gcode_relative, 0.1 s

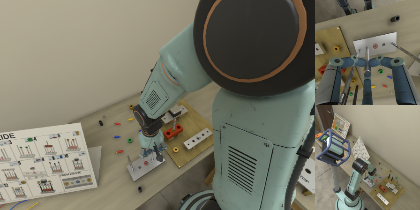R 286 35 104, -1 1 -100, 67 74 0, 7, tips 0 -12 132, 10 6 132, -9 5 132. Base. Camera 39 167 696, 56 -37 -74, -55 -84 0

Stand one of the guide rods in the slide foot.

G91 G1 X0.0 Y0.0 Z-3.2 A0.0 B0.0 C0.0 S0.0
